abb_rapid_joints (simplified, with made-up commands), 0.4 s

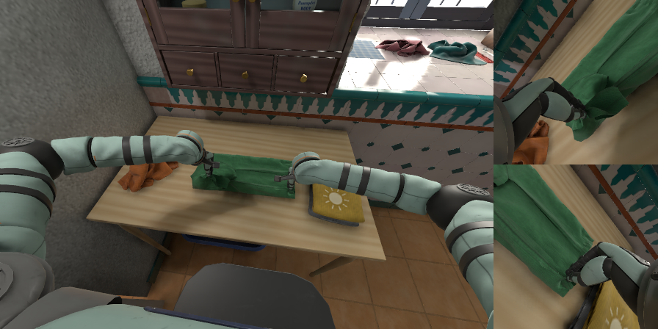R joints 60 40 -76 97 64 -83 101, 476 -98 843, -20 0 -98, 98 0 -20, 0, tips 11 34 105, 18 40 105, 3 41 105. L joints 60 61 -74 110 70 -77 94, 466 205 891, -21 0 -98, -98 0 21, 0, tips 12 -31 106, 18 -40 105, 4 -41 106. Torso joints 304. Base. Head 8 48. Camera 106 11 1426, 61 9 -79, 14 -99 -1
T_ROB_R: MoveAbsJ [60.3,39.5,-75.6,96.8,64.2,-83.4,101.3], v10, fine, tool0;
T_ROB_R: g_MoveTo 0.0;
T_ROB_R: Set_thumb [10.8,34.2,104.5];
T_ROB_R: Set_index [18.1,39.8,104.7];
T_ROB_R: Set_middle [3.1,41.2,105.2];
T_ROB_L: MoveAbsJ [60.4,60.7,-74.2,109.9,69.8,-77.0,93.6], v10, fine, tool0;
T_ROB_L: g_MoveTo 0.0;
T_ROB_L: Set_thumb [11.8,-31.1,105.6];
T_ROB_L: Set_index [17.8,-39.8,104.7];
T_ROB_L: Set_middle [3.9,-41.3,105.8];
Set_torso [304.2];
Set_base [0.0,0.0,0.0];
Set_head [7.9,48.1];

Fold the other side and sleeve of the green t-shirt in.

T_ROB_R: g_MoveTo 0.4;
T_ROB_R: Set_thumb [17.5,66.4,86.6];
T_ROB_R: Set_index [14.9,20.1,93.5];
T_ROB_R: Set_middle [4.4,30.4,99.1];
T_ROB_L: MoveAbsJ [60.5,60.7,-74.1,109.8,69.9,-77.0,93.5], v10, fine, tool0;
T_ROB_L: Set_thumb [17.4,-66.8,86.7];
T_ROB_L: Set_index [14.8,-18.8,93.1];
T_ROB_L: Set_middle [4.3,-29.3,98.8];
Set_base [-0.1,0.0,0.0];
